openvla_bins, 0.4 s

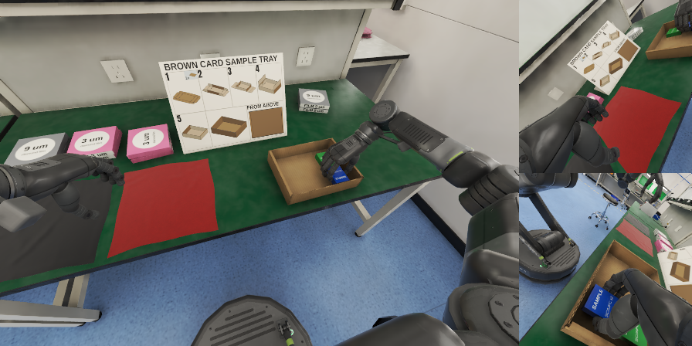R 264 6 656, -1 69 72, -95 22 -22, 45, tips 15 16 124, 21 76 126, 4 76 125, -12 76 122, -28 71 109. L -308 46 385, -3 55 84, -20 82 -54, 59, tips 15 -10 124, 21 -84 125, 4 -84 125, -13 -84 121, -28 -87 109. Base. Head -17 43. Camera 535, 5 -62 -78

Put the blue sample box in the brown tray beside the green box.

128 133 134 128 128 128 79 128 128 128 128 128 128 128 128 128 128 128 128 128 128 128 128 128 128 128 128 128 157 128 128 128 128 128 128 128 128 128 128 128 128 128 128 128 128 128 128 128 128
